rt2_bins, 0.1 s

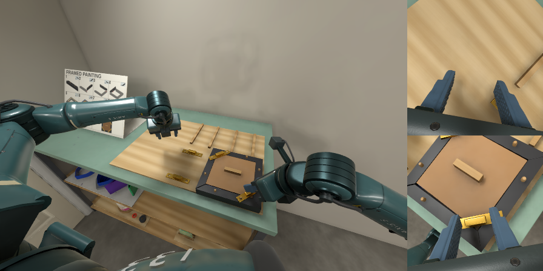R 387 -32 90, 35 40 -85, 74 -68 -1, 40. L 505 326 95, 39 25 -88, 56 -83 1, 56. Base. Camera 111 29 463, 74 26 -62, 33 -94 0

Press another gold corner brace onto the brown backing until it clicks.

0 130 112 132 128 128 128 163 129 112 128 129 126 102 126 128 128 128
